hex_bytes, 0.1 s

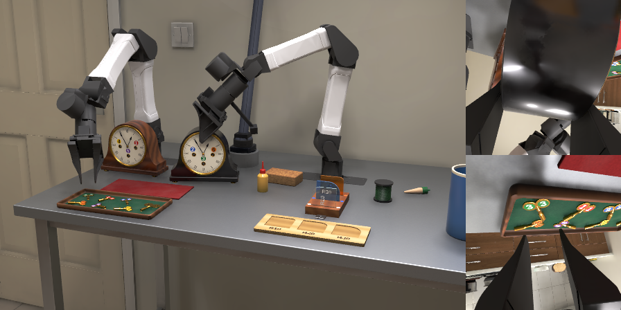R -391 462 1467, 12 73 -67, 99 -1 17, 34. L -84 382 1612, -71 70 6, -7 1 -100, 67. Camera 512, 0 26 97, 100 1 0

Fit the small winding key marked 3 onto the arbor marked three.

8337F383F7F77FF7F88BF8008008008008008003DE
